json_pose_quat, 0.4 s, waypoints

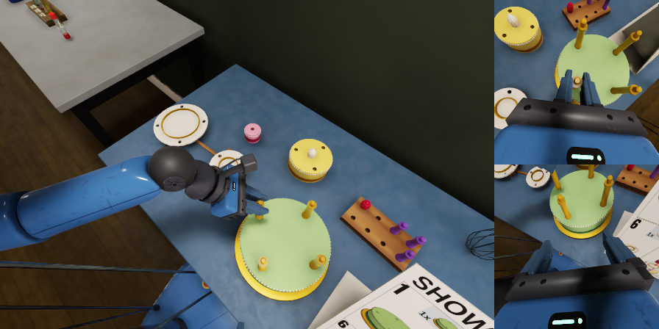R 227 -90 190, 42 57 -71, 81 -59 0, 94. L 333 128 171, 59 -31 -75, -48 -88 0, 19. Base. Camera 224 -34 669, 23 46 -86, 88 -48 -2
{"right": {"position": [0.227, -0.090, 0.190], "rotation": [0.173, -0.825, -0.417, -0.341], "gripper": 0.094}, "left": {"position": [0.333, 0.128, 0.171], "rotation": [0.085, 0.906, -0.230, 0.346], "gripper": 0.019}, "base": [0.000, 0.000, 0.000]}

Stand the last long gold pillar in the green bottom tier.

{"left": {"position": [0.333, 0.128, 0.166], "rotation": [0.085, 0.906, -0.230, 0.345], "gripper": 0.000}}
